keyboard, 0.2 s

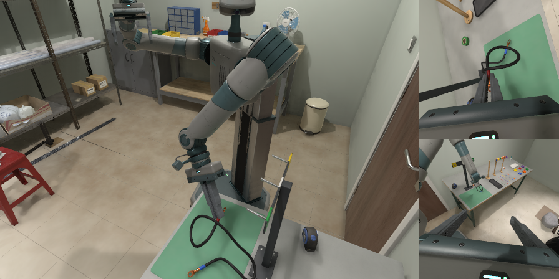R -312 247 1067, 19 66 -73, -97 1 -25, 128. L 33 645 509, 32 79 -52, -69 57 44, 8. Camera 815, 0 57 82, 100 -1 0

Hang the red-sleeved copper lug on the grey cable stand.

L> d6 r24 s4 i1 e4 l7 x8
